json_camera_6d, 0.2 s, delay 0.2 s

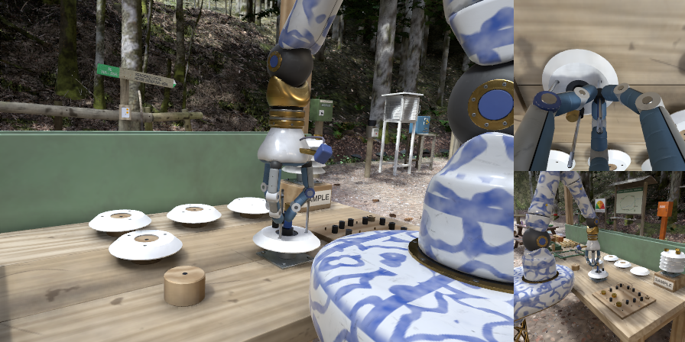R 43 74 642, -4 99 15, -99 -3 -10, 7, tips 0 -11 146, 9 6 146, -10 6 146. Camera 266, 4 -99 -16
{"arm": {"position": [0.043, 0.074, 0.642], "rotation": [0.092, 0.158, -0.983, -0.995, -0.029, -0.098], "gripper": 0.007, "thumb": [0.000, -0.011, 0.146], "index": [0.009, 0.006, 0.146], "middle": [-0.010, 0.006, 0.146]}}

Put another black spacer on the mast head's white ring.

{"arm": {"position": [0.042, 0.103, 0.646], "rotation": [0.091, 0.161, -0.983, -0.995, -0.032, -0.097], "gripper": 0.000, "thumb": [0.000, 0.000, 0.140], "index": [-0.005, -0.001, 0.137], "middle": [0.005, -0.003, 0.136]}}
